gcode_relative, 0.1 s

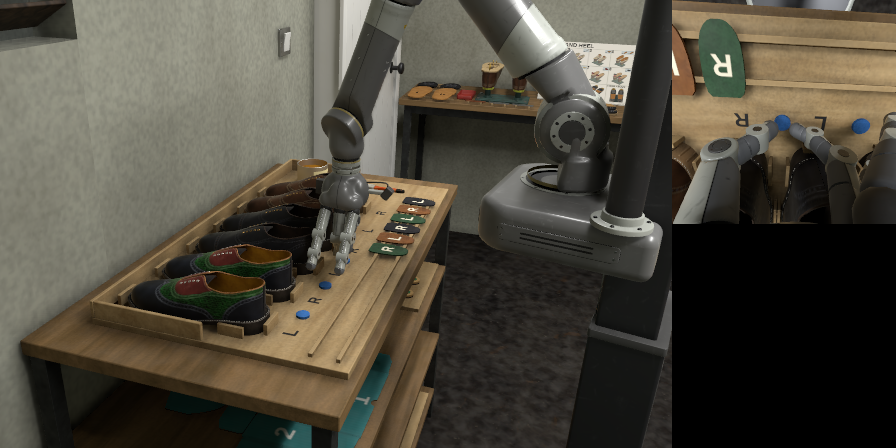R 485 34 51, 0 0 -100, -20 98 0, 14, tips 0 -20 176, 30 125 157, 0 18 178, -30 125 157. Base. Camera -135 1151 641, 46 -80 -39, -86 -50 2

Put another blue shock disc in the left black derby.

G91 G1 X0.0 Y-0.1 Z-2.7 A0.0 B0.0 C0.0 S13.8
